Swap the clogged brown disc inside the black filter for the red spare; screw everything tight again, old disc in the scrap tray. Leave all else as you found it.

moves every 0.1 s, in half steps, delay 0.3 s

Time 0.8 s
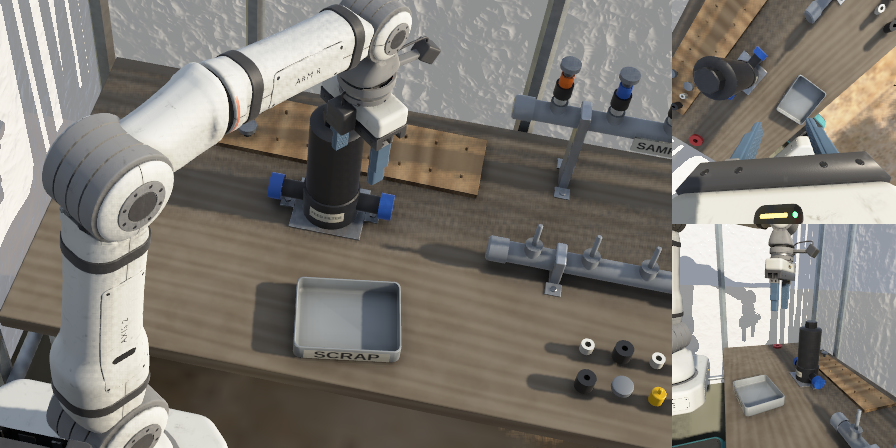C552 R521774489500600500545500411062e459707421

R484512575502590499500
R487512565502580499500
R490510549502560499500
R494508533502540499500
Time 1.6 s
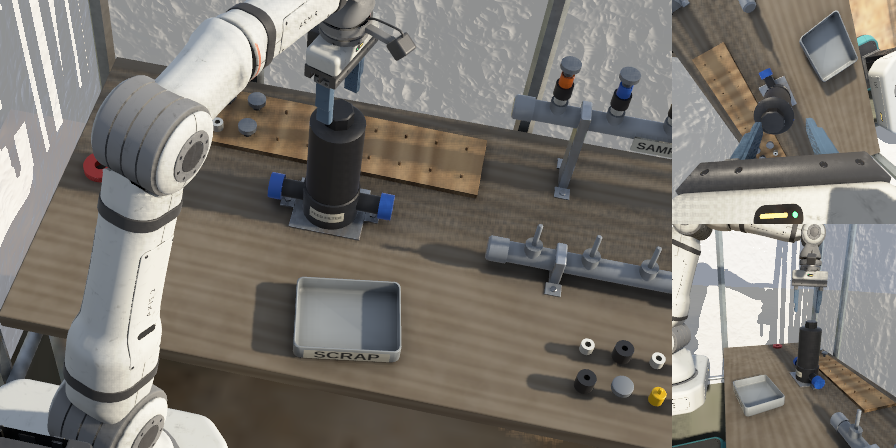C552 R516778515501600500445500417062e466711437

hold
R500508507
R504524519
R505538524
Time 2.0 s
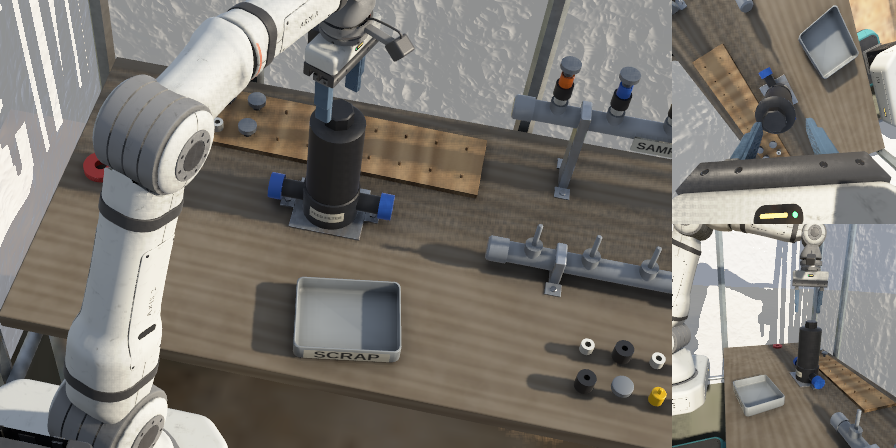C552 R516778515500600500444500417062e466711437

R504544519
R501540512
R501530504
R500518500
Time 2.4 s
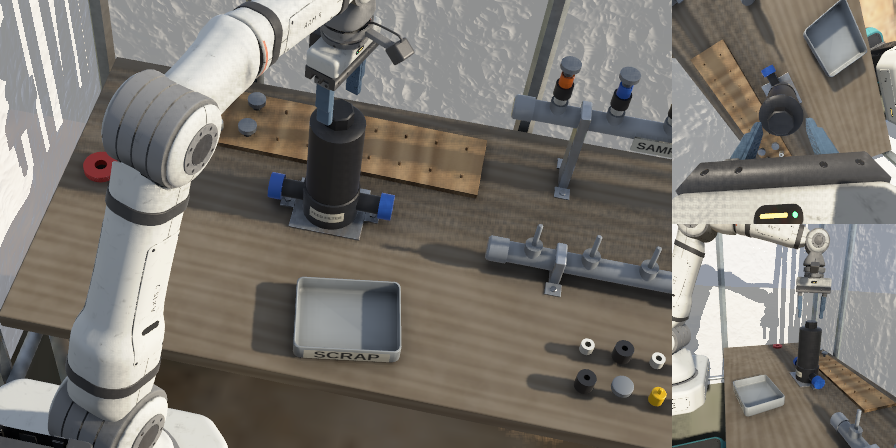C552 R517785519500600500444500417062e469713441

hold
R500502500
hold
R499500498500502500460
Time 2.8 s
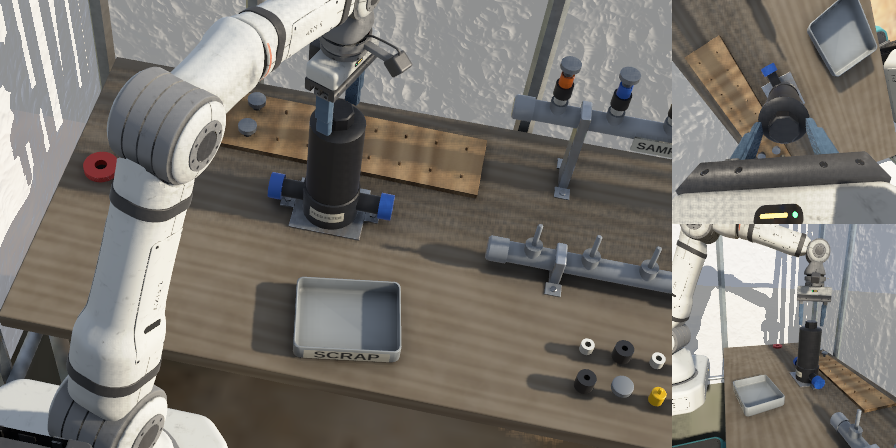C552 R517789520500600500444500417062e469714442

R500498500500502500460
R500498500500500500460
R500500500500500500460
R500500500500500500460
R500500500500500500490
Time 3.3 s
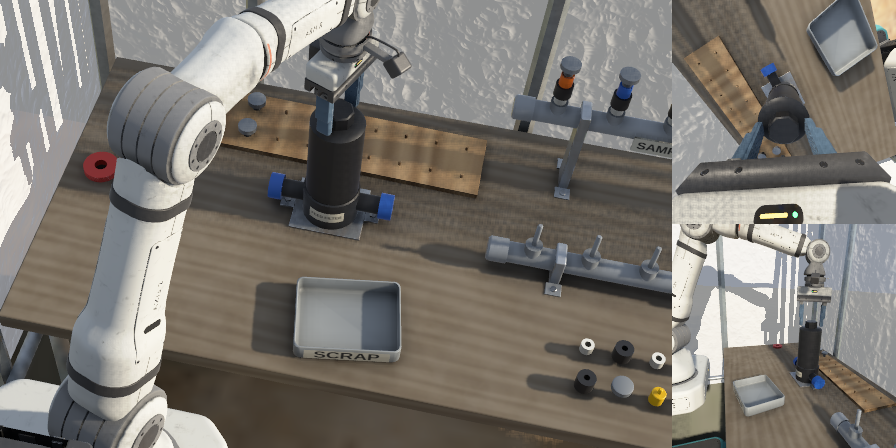C552 R517789520500600500443500418049e469714442

R500500500500500500490
R500500500500472500490
R500500500500426500500
R500500500498396501500
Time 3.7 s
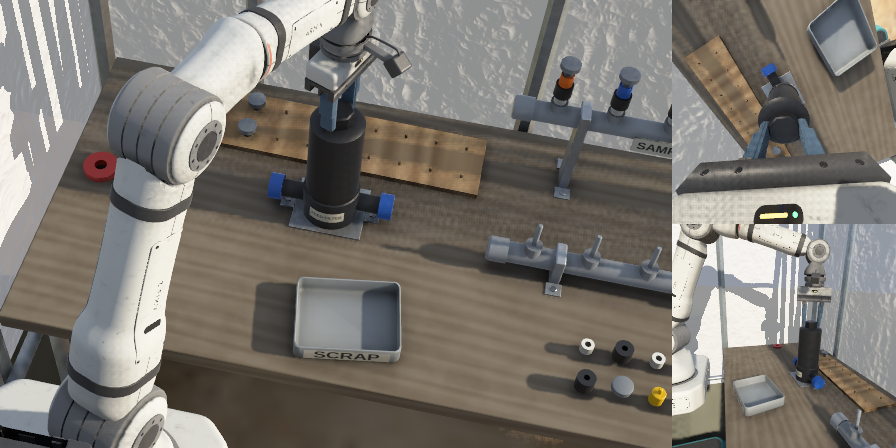C552 R517789520500600500443500418040e469714442

R500500500498388501500
R500500500498388501500
R500498500498390501500
R500498500498390501500
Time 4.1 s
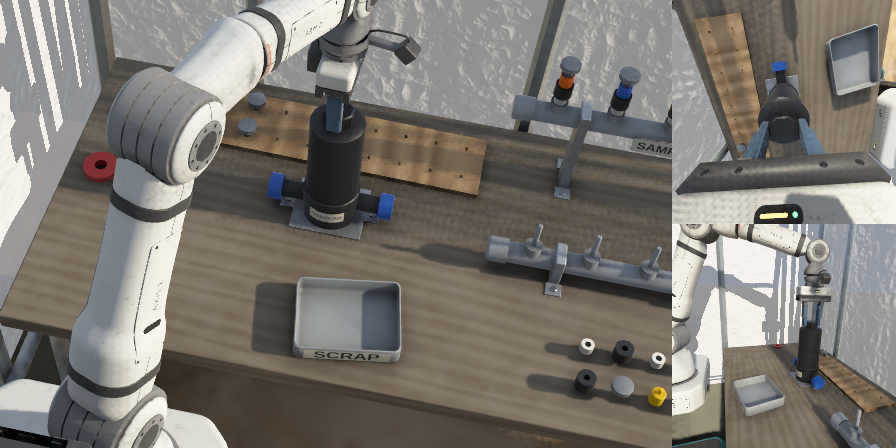C552 R517789520500600500495500400040e469714442

R500498500498390501500
R500498500498390501500
R498498501496390501500
R498498501496390501500
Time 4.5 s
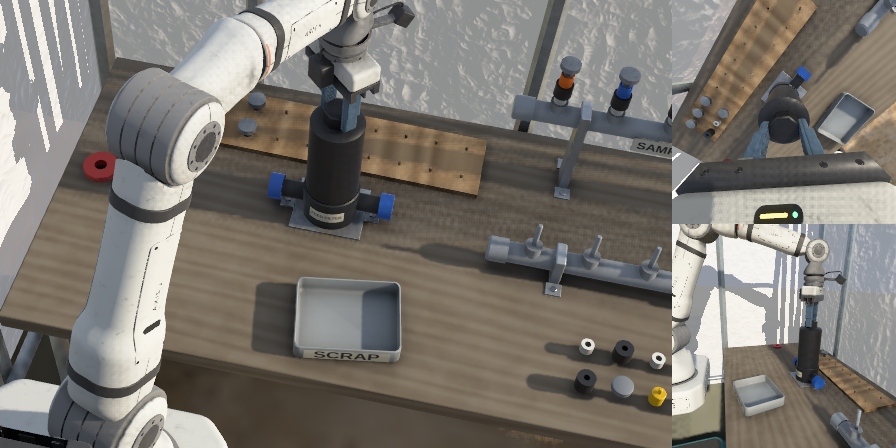C552 R517789520500600501570501429040e469713441

R498498501498390501500
R498498501498390501500
R498498501498388501500
R498498501498388501500
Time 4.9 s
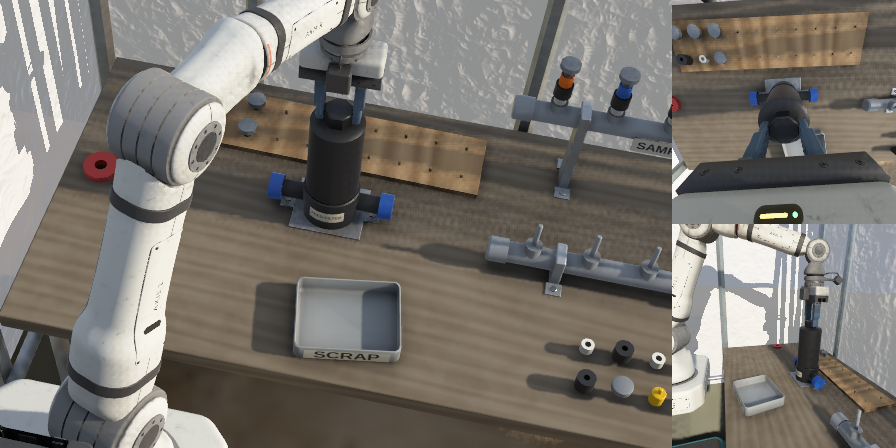C552 R517789519500600500600500503040e469713442

R498498501498390501500
R498498501498390501500
R498498501497390500500
R498498501497390500500
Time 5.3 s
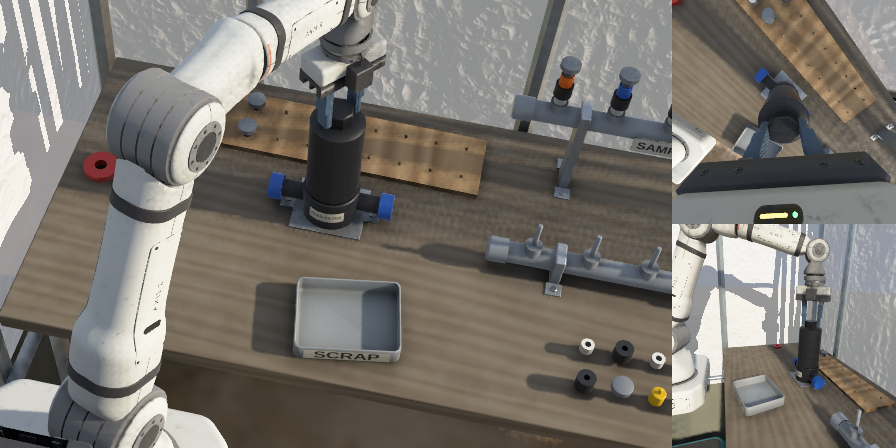C552 R517789520500600501565499576040e469713441

R498498501497390500500
R497498500496390501500
R497498500496390501500
R497498500497418500500
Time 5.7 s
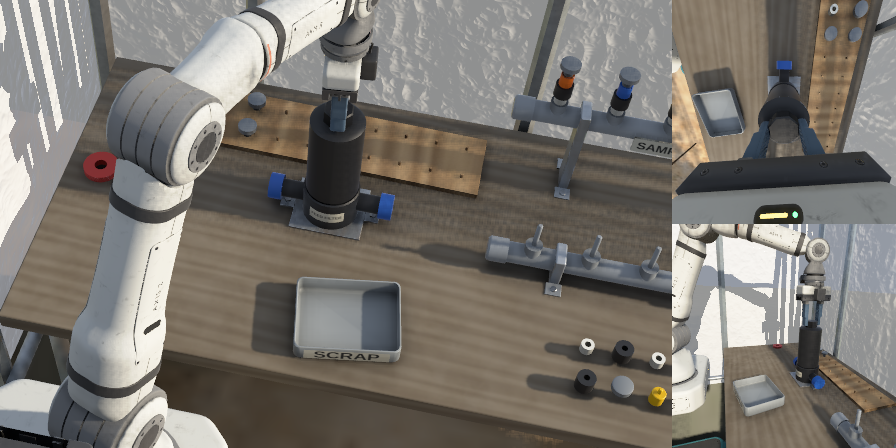C552 R517789520500600501489499599040e469713441

R497498500497462500500
R497498500497490500500
hold
R500500500500500500500
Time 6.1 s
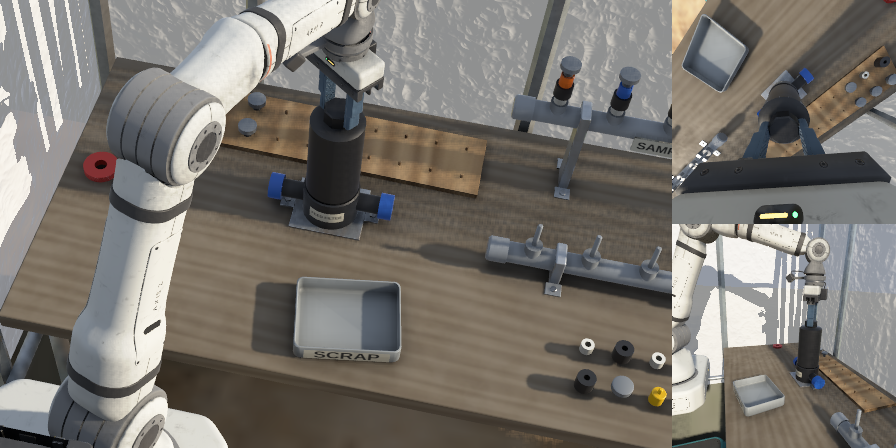C552 R517788520500600501430499571040e469713441

hold
hold
hold
hold
R500500500500500500513
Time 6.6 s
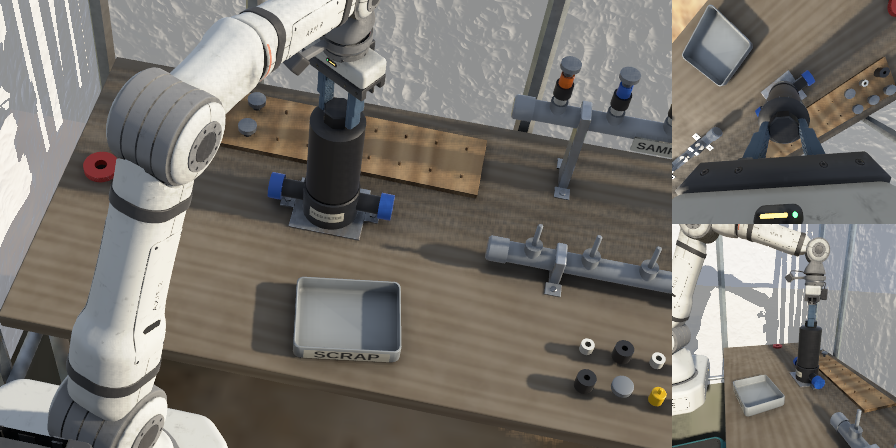C552 R517788520500600501428499570040e469713441

hold
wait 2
R499498498497522500500
R499498498497562500500
R498500501499592498500
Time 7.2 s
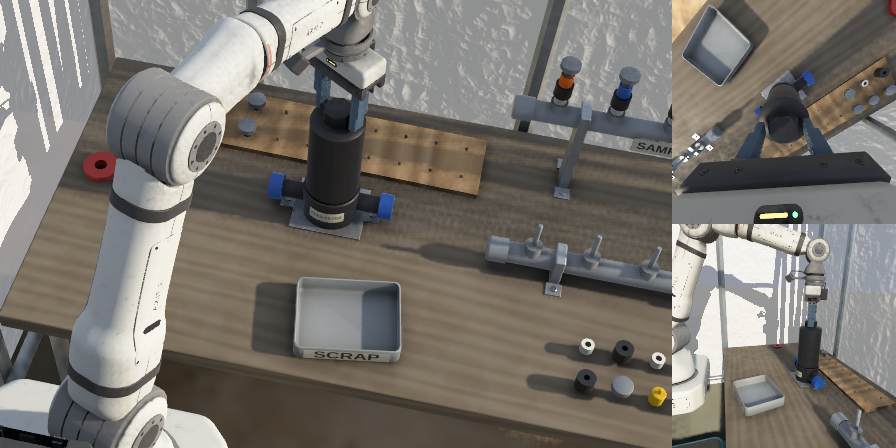C552 R517789520500600501428499570053e469713441

R500500500500604500500
R500500500502606499500
R500498500502606499500
R500498500500604500500
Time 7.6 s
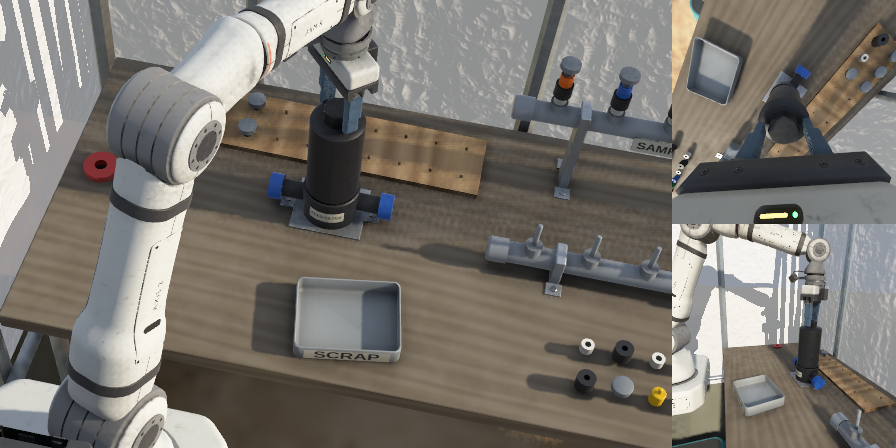C552 R517788520500600500470500595053e469714442

R500500500500604500500
R500500500499606498500
R500498500499606498500
R500500500502604499500
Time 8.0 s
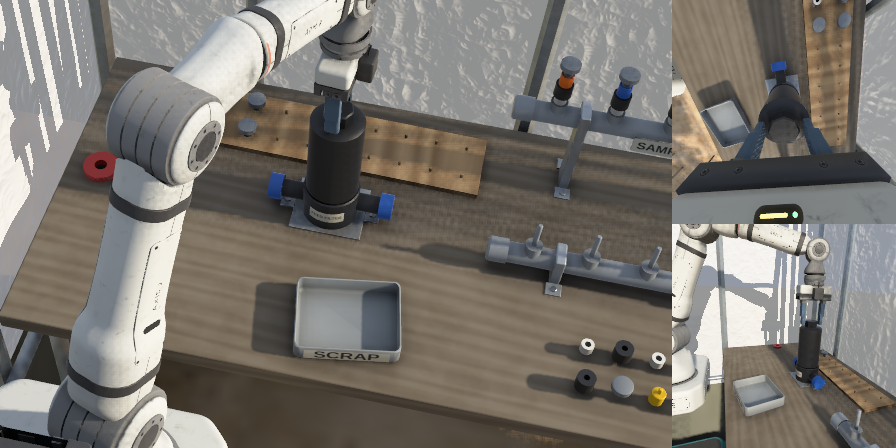C552 R517788520500600500546500589053e469714442

R500500500502604499500
R499498498500606500500
R500500500500606500500
R500500500500604500500
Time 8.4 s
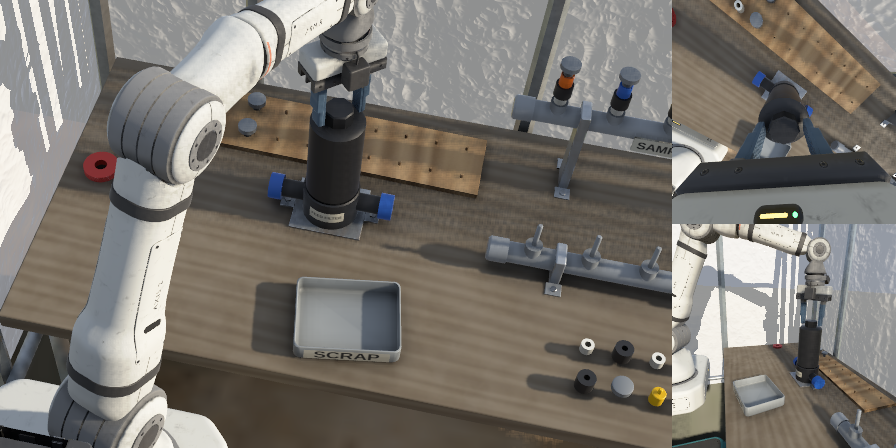C552 R517788520500600500595500530053e469714442

R500500500502604499500
R500500500502606499500
R500498500500606500500
R500498500500604500500
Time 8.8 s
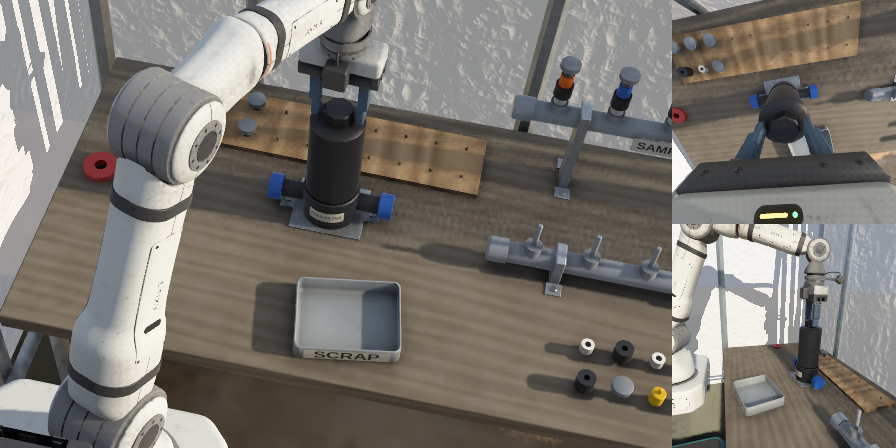C552 R517788520500600500589500454053e469714442

R500500500499604498500
R500500500499606498500
R500500500502606499500
R500500500502604499500
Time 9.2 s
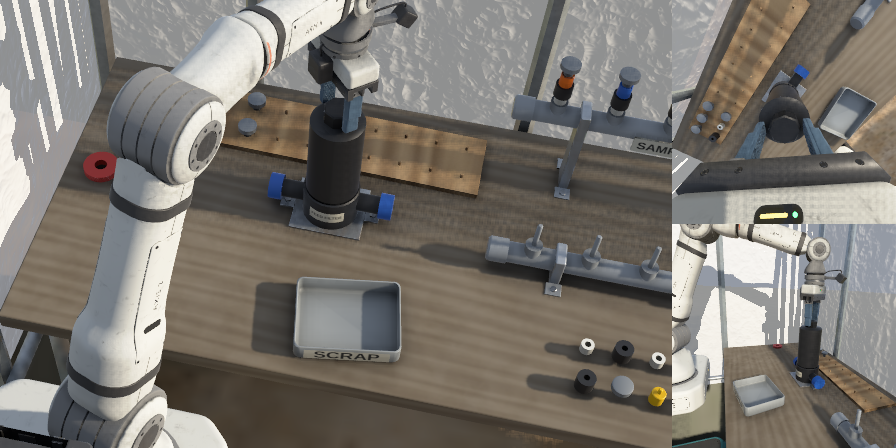C552 R517788520500600500530500405053e469714442

R499498498502604499500
R500498500502606499500
R500500500500606500500
R500500500500604500500
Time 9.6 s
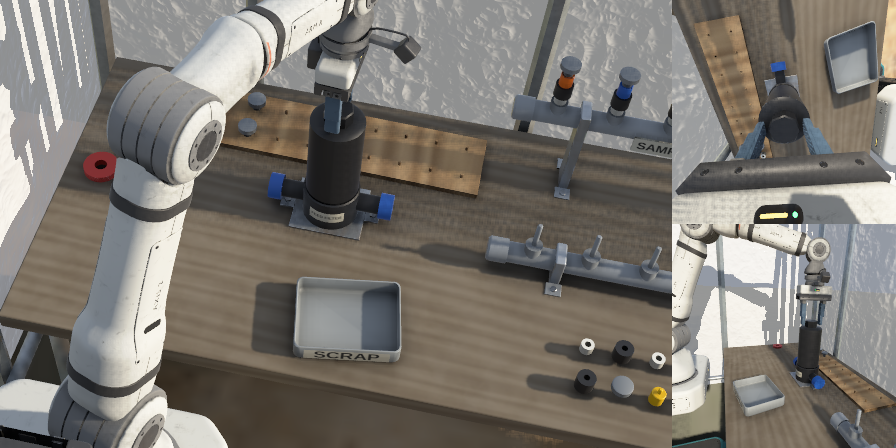C552 R517788520500600500454500411053e469714442

R500500500502604499500
R500498500502586499500
R500498500500546500500
hold
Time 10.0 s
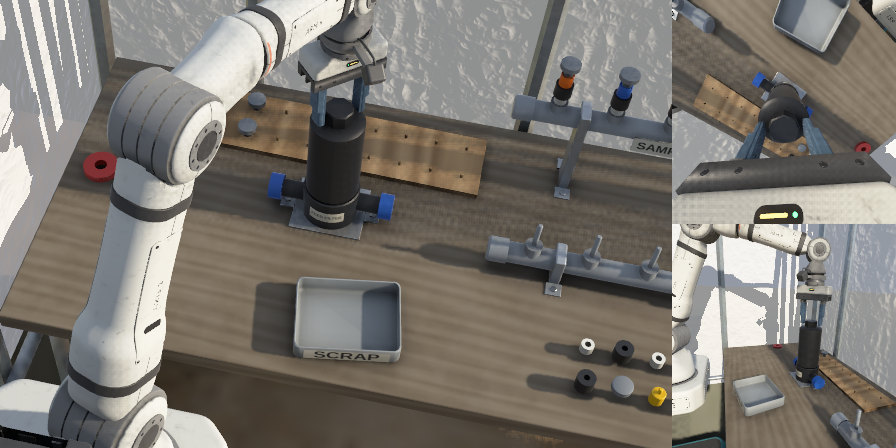C552 R517788520500600500405500470053e469714442

hold
hold
R500500500500498500460
R500500500500500500460
